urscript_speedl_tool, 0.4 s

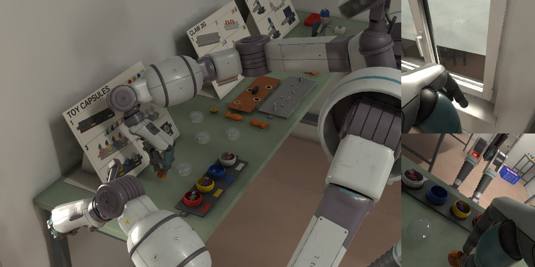R -131 1044 1489, -1 100 0, 87 1 -49, 0, tips 21 46 153, 24 71 155, 9 54 86. L -322 977 1123, -11 87 48, 97 -1 23, 40, tips 22 -17 153, 22 -99 155, 8 -54 92. Camera 1113, 0 53 85, 100 1 0

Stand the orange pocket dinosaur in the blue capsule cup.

speedl(in_tool([0.038, 0.038, -0.083, 0.01, -0.02, 0.94]), a=5) # right
rq_move(255) # right
set_thumb([0.000, 0.000, 0.000]) # right
set_index([0.000, 0.000, 0.000]) # right
set_middle([0.000, 0.000, -0.007]) # right
speedl(in_tool([0.000, 0.000, 0.000, 0.00, 0.00, 0.00]), a=5) # left
rq_move(170) # left
set_thumb([0.000, 0.000, 0.000]) # left
set_index([0.000, 0.000, 0.000]) # left
set_middle([0.000, 0.000, 0.000]) # left
